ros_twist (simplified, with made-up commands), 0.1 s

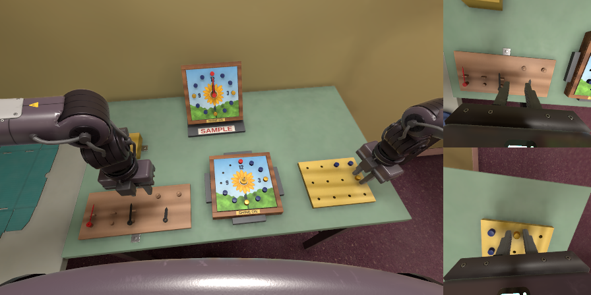R 435 -448 26, 0 0 -100, -95 -30 0, 24. L 353 215 111, 0 0 -100, 10 -99 0, 32. Base. Head 0 56. Camera 126 -1 658, 56 0 -83, 0 -100 0

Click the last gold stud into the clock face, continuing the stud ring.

right_twist: {linear: {x: 0.001, y: 0.004, z: 0.000}, angular: {x: 0.00, y: 0.00, z: 0.00}}
right_gripper: {position: 0.000}
left_twist: {linear: {x: 0.000, y: 0.000, z: 0.000}, angular: {x: 0.00, y: 0.00, z: 0.00}}
left_gripper: {position: 0.032}
cmd_vel: {linear: {x: 0.000, y: 0.000}, angular: {z: 0.00}}
head: {pan: 0.00, tilt: 0.00}
